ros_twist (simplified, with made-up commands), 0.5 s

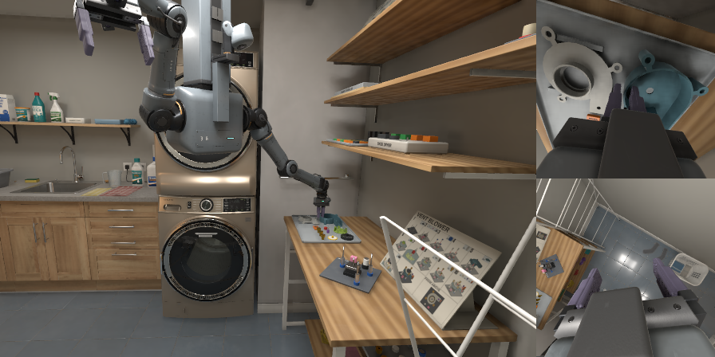R 508 -500 1645, 43 0 -90, 0 -100 0, 94. L 97 788 933, 0 -1 -100, 60 80 0, 18. Base. Camera 1111 -682 1515, -71 68 -19, 69 72 3

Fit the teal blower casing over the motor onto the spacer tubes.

right_twist: {linear: {x: 0.000, y: 0.000, z: 0.000}, angular: {x: 0.00, y: 0.00, z: 0.00}}
right_gripper: {position: 0.094}
left_twist: {linear: {x: 0.000, y: -0.001, z: -0.022}, angular: {x: 0.00, y: 0.00, z: 0.00}}
left_gripper: {position: 0.018}
cmd_vel: {linear: {x: 0.000, y: 0.000}, angular: {z: 0.000}}
